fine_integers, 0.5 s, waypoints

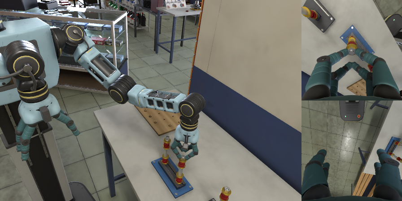R 412 -8 392, 0 0 -100, 0 100 0, 112, tips 19 -66 131, 19 66 131, -19 66 131, -19 -66 131. L 563 392 180, 0 0 -100, -83 -56 0, 11, tips 19 14 130, 19 -14 130, -19 -4 130, -19 6 130. Base. Camera 883 -94 802, -60 57 -57, 67 74 3
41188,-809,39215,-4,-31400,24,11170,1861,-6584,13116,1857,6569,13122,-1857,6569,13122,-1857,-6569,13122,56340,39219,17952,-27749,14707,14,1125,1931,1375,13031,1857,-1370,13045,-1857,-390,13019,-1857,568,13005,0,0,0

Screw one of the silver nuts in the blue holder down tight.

41191,-827,39214,-8,-31401,22,11170,1861,-6583,13116,1857,6567,13123,-1857,6567,13122,-1857,-6567,13122,56406,39269,17940,-27406,15309,-9,0,1863,-904,11804,1857,1932,10979,-1857,2754,10619,-1857,-2483,10839,6,4,0
